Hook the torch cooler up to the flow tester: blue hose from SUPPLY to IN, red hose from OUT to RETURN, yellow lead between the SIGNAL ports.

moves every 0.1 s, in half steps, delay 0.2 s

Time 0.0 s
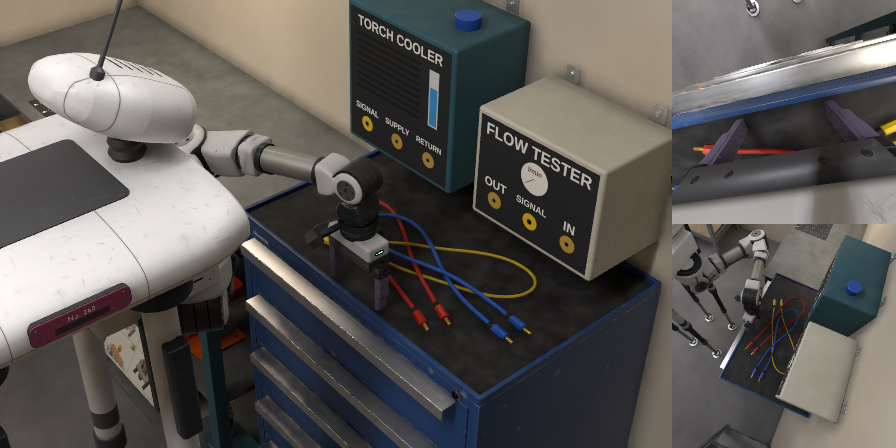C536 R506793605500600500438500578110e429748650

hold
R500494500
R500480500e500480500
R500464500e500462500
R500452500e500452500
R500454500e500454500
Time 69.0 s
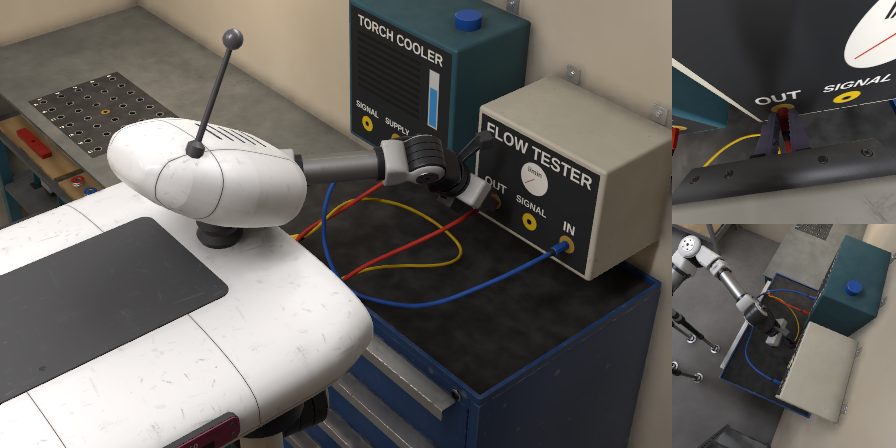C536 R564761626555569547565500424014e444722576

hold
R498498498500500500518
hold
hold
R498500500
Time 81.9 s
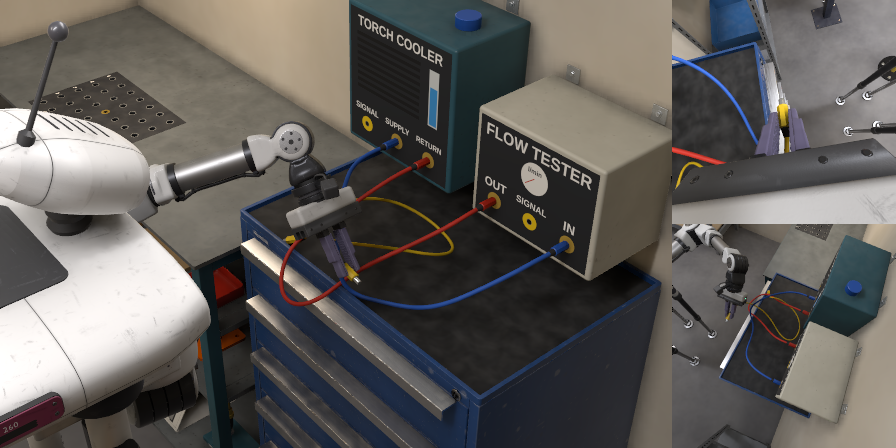C536 R506760578545577456431500428014e394739586

R586464505494428485500
R591474516497428488500
R594486528499428490500e536402486
R594498538501428492500e563418497
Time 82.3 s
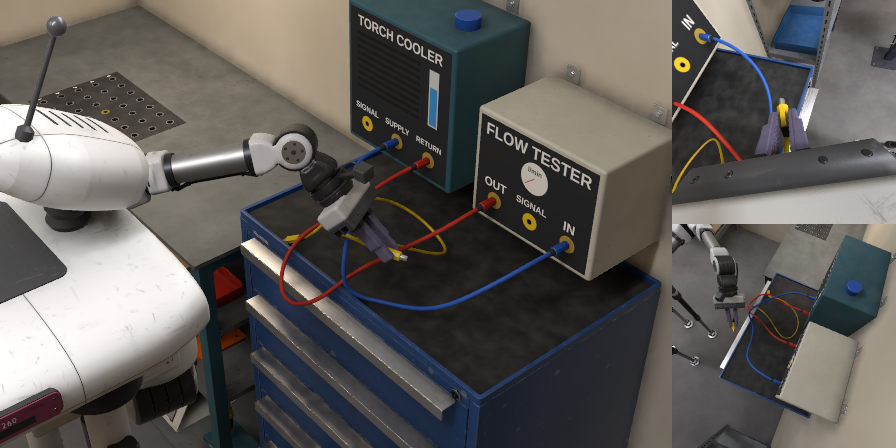C536 R524751580569571482476499403014e395725584

R598504545501428494500e588436507
R600506545502428496500e613458518
R600506547504426496500e634490526
R597508549507432495500e641528533
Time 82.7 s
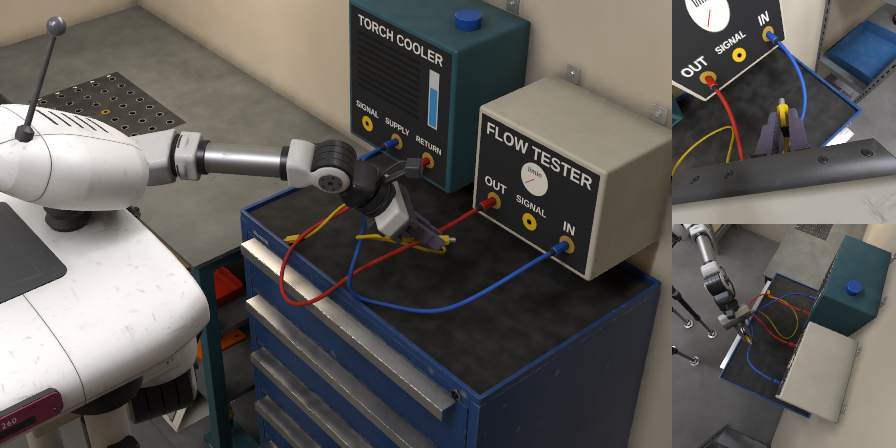C536 R544751588571568518526498403014e412712585

R591514550507444495500e639558533
R579526549504462496500e612562524
R565540547
R546538537502494500500
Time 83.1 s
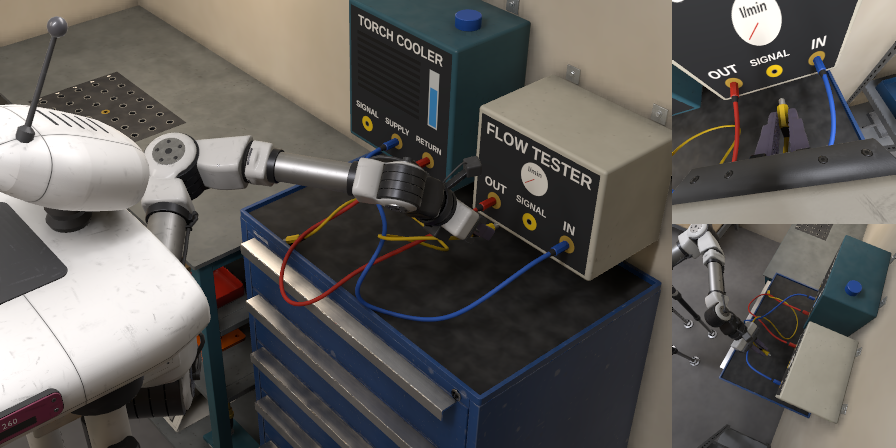C536 R563755597560566545561499421014e439720591

R527526525
R515514514
R507508507
R504504502502500500500
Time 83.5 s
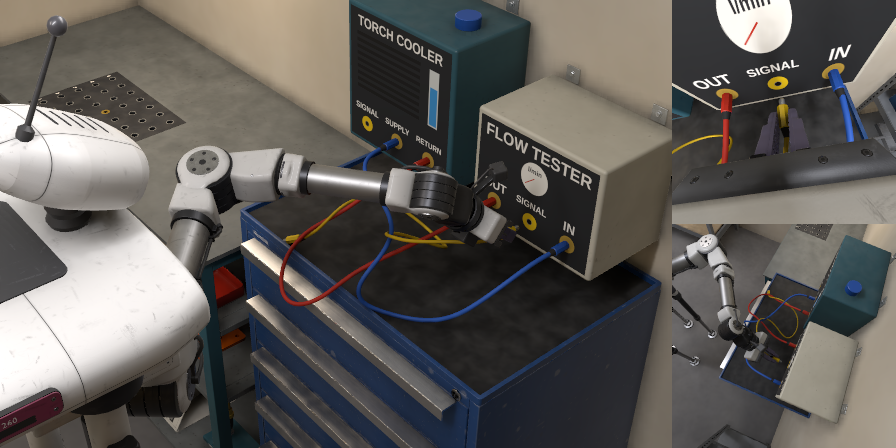C536 R569761603559565547563499423014e446725592

hold
hold
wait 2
R507500507500498500500
R515498514
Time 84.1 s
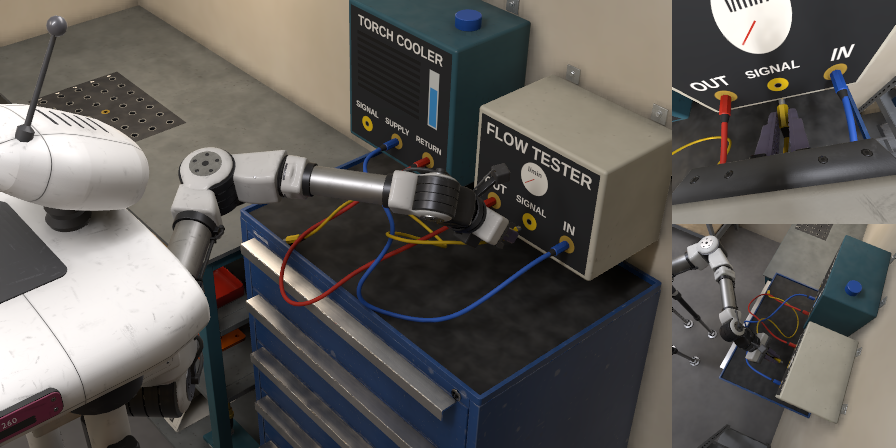C536 R570761603559565548563500423014e446725592

R518498516500496500500
R516500516
R515500514500498500500
R513500511
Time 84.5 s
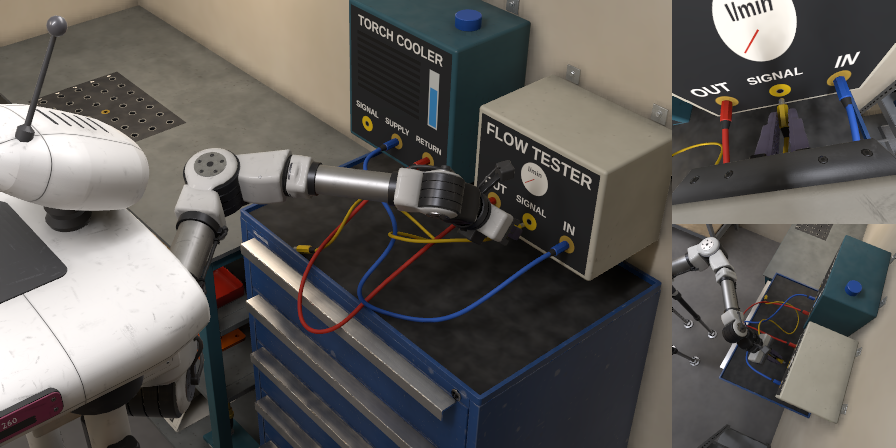C536 R573761606558565549565500424014e450726591

R511500509
R509500507
hold
hold
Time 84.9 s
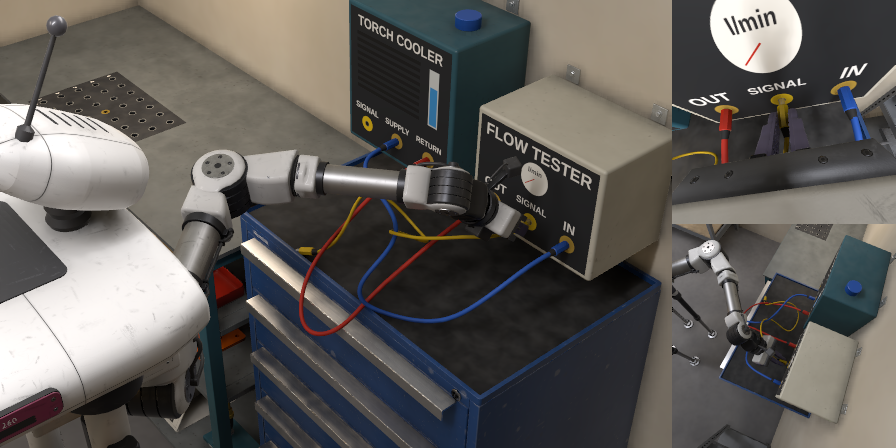C536 R575761608557566549565500424014e452726591

hold
R509498509
R515498514
R518498516
R522500518
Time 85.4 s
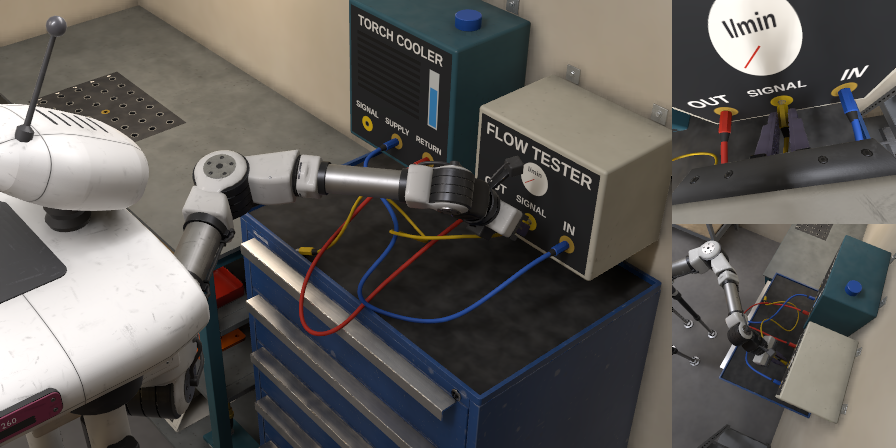C536 R576761608557566549565500424014e453726591

R520500516
hold
R513498513
R507498509
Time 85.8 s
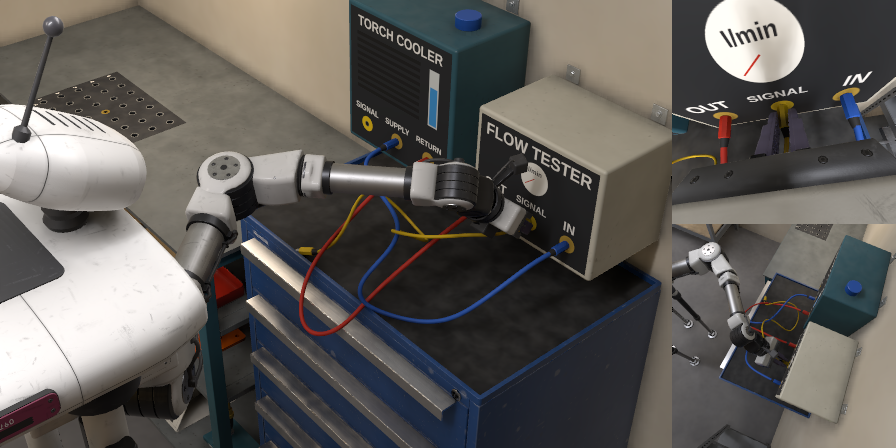C536 R577761609556567548565500424014e454727590

R502498502
R496498500
R496498498
hold
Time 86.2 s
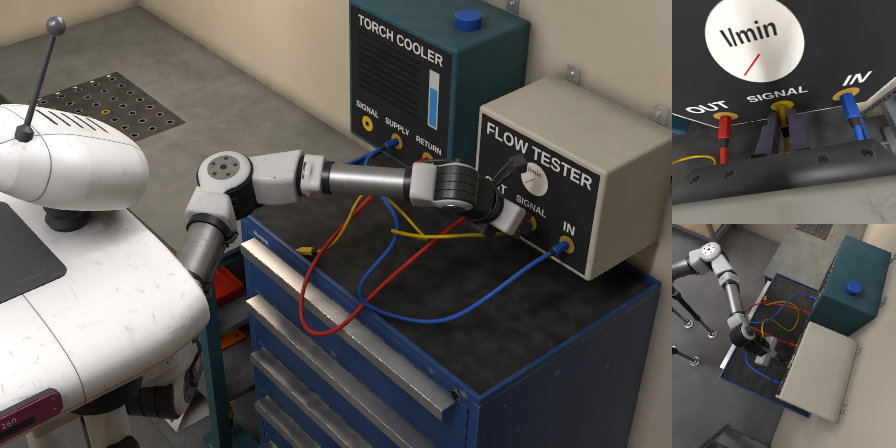C536 R577761609557566549565500424014e453727591

hold
R498498500
hold
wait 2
R500500500
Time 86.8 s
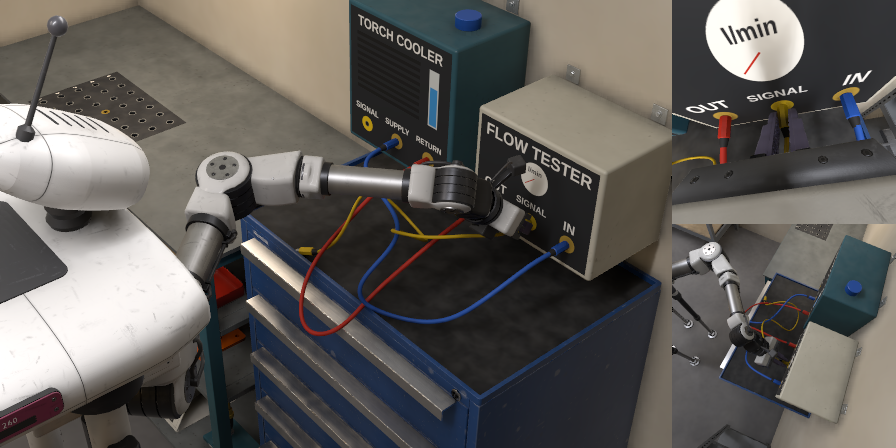C536 R577761609558565549565500424014e453727591

hold
hold
hold
R500500500500500500518
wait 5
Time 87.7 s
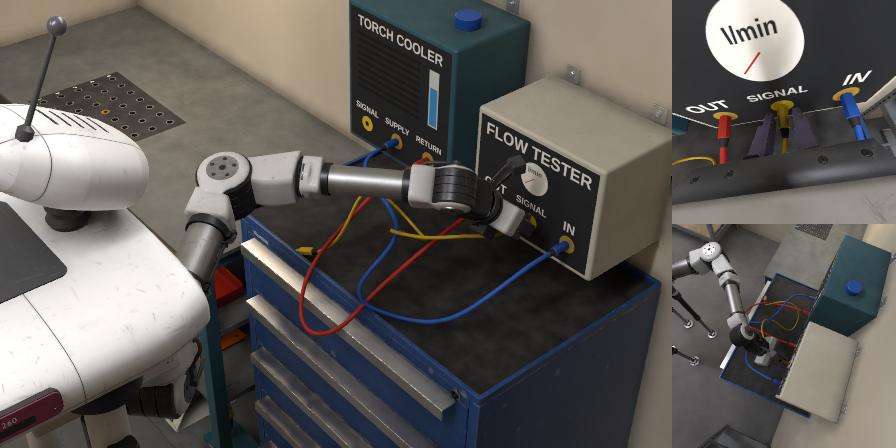C536 R577761609558565549565500424032e453727591

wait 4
R498500500
hold
hold
R498498498
R491490493
R481478488
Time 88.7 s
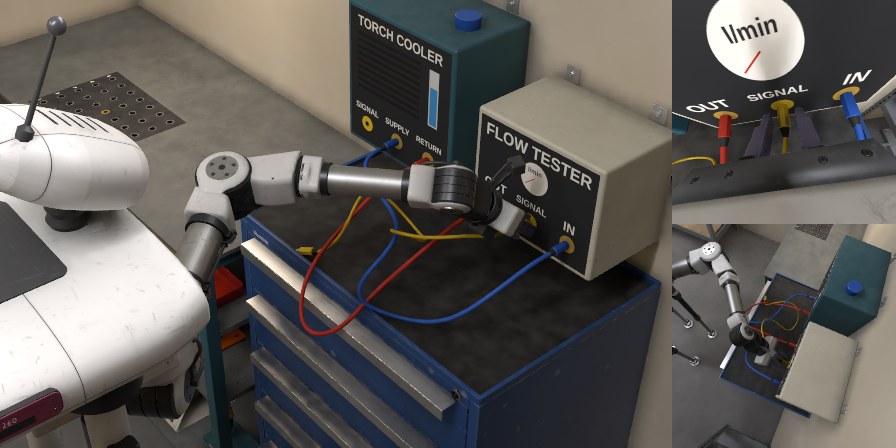C536 R577761609558565549565500424032e453727591

R464462480500496502500
R448452474500492502500
R427456486498480504500
R407468504495466506500e458476497
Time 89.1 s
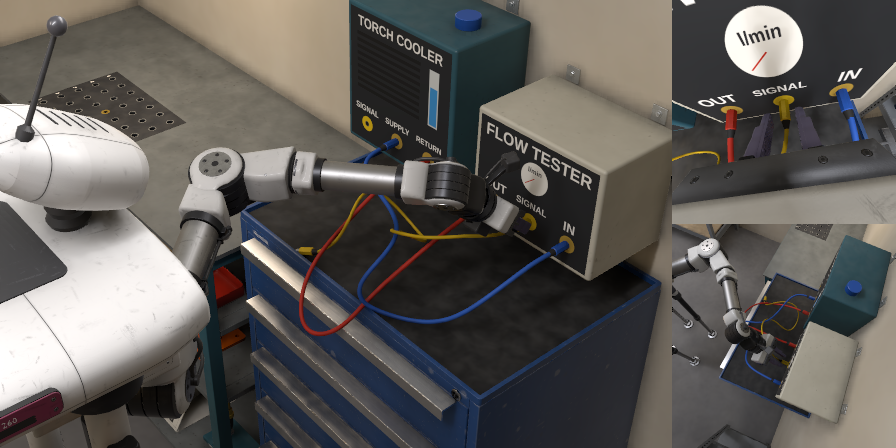C536 R571755606557566550566500425032e448722590

R397478519493458507500e462494502
R395484527493454505500e462492500
R394486529491452505500e462482496
R394486529491452505500
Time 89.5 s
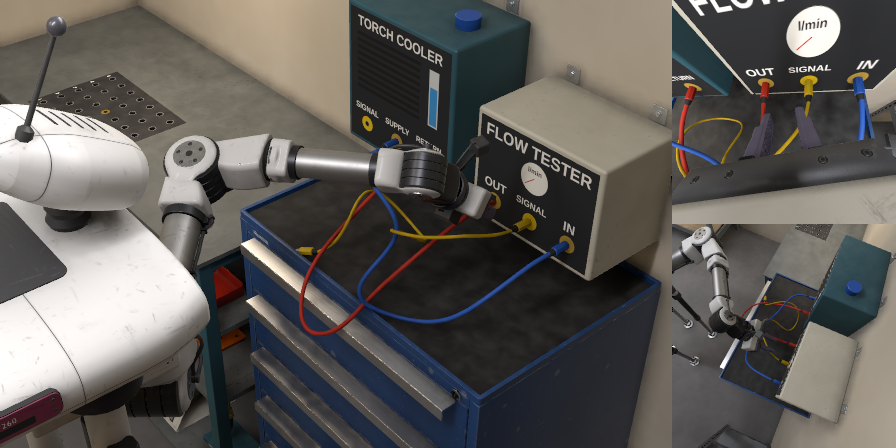C536 R552749607542569559582500443032e439719590

R394490529491450505500
R396496531491448505500
R400500531490446503500
R402506532488446503500
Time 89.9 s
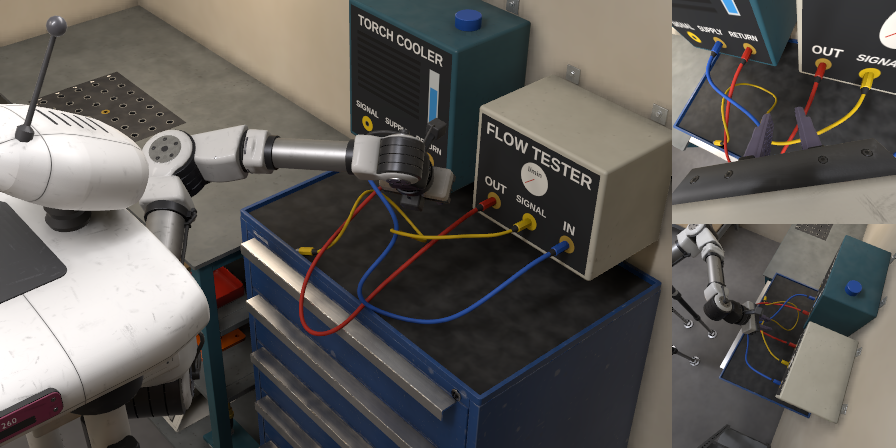C536 R530746613518573566597500474032e431714589

R406512532488446503500
R408518534488446501500e473492493
R412518533488446499500e471492493
R412520531490448499500
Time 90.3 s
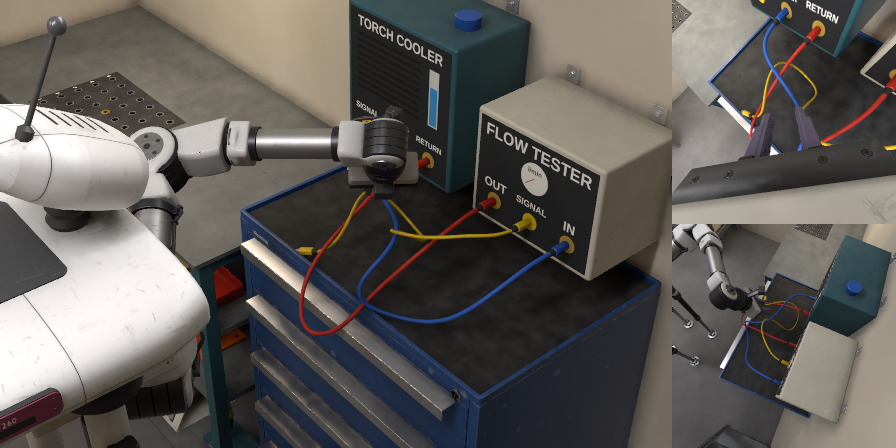C536 R511748619493579561599500512032e424713588

R421536528490450497500
R433556525490454497500
R452576519492464497500
R471586511494474497500e487532511
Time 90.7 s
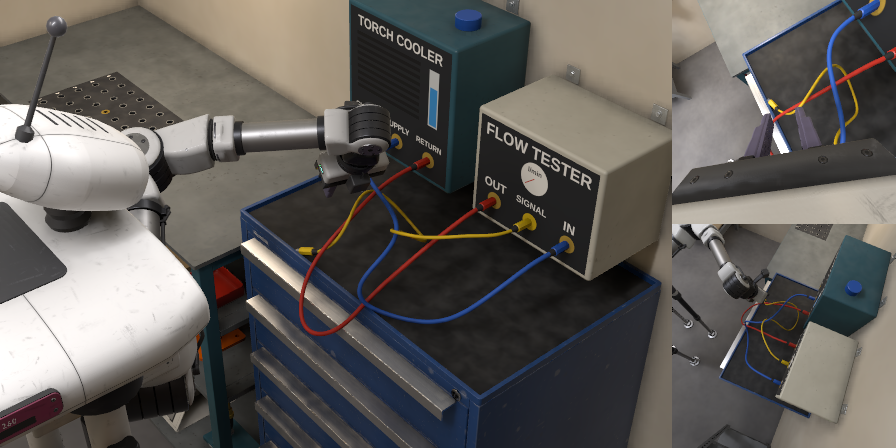C536 R493754626474583549588500547032e418715588

R481588506496480496500e493530509
R488580503496484498500
R492560501496490498500e499520506
R496536502498494498500e500500500
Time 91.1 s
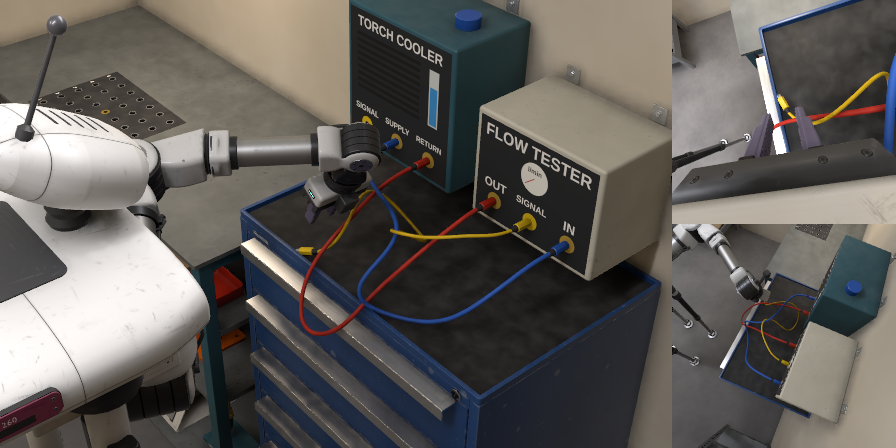C536 R487772628468586540578500562032e417722590

R498518500e500492498
R500508500500498500500e502486496
hold
R500500500
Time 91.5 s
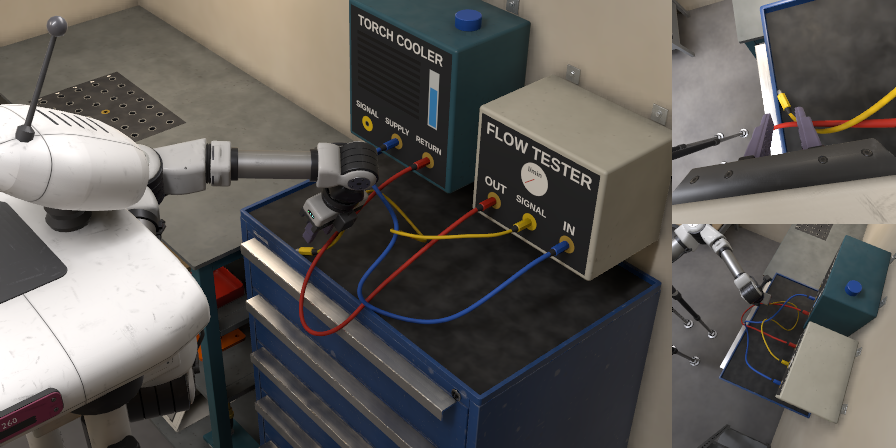C536 R486779628467586538576500566032e417721590

hold
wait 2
R493508507500498500494
R486520515502494500500
R479534524502490502500
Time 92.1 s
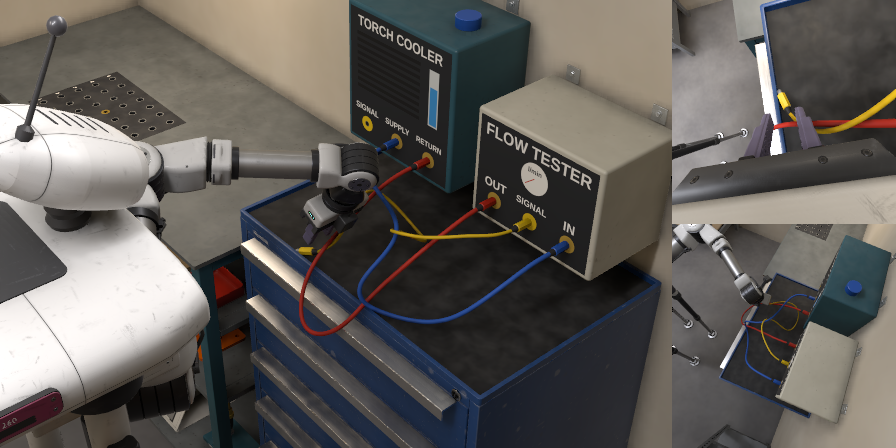C536 R486779628467586538575500566032e417721590

R477542528502490502500
R479544524502492502500
R486538517504494502500
R495528508
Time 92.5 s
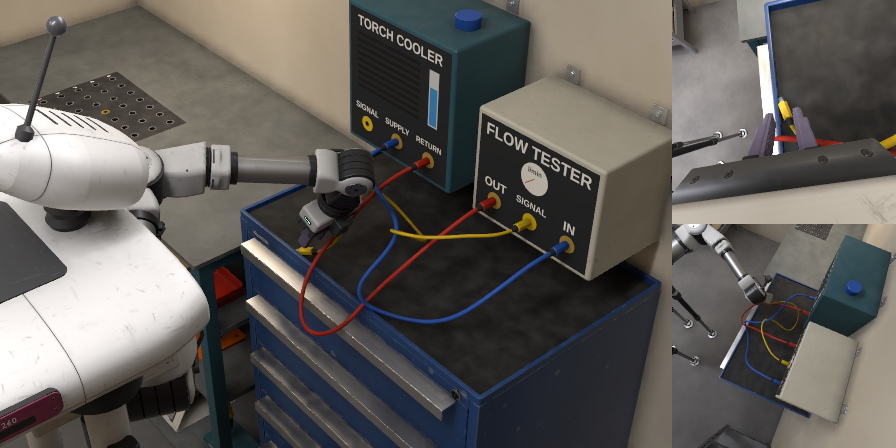C536 R482786633463586536571501571026e416725591

R502516504
R507508509
R513502511
R515500512
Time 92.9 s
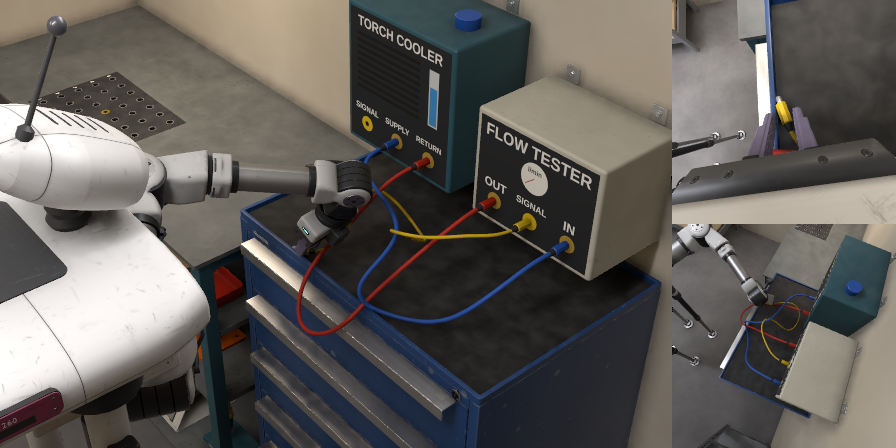C536 R481791635462585537569500572026e417727592

R513502509
R508508505
R504512500
R502510496
